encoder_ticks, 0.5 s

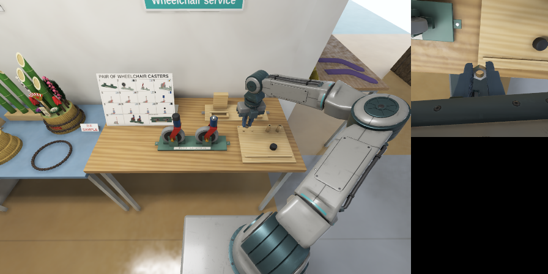R joints 53 65 79 103 -68 75 -145, 569 -43 193, 0 0 -100, 16 -99 0, 18. Torso joints 601. Base. Head 0 51. Camera 0 150 799, 63 0 -78, 0 -100 0
2649,2792,2944,3214,1279,2900,399,18,601,0,0,2048,2048,2628

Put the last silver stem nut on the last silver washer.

2441,2787,2993,3073,1315,3000,217,0,600,0,0,2048,2048,2628
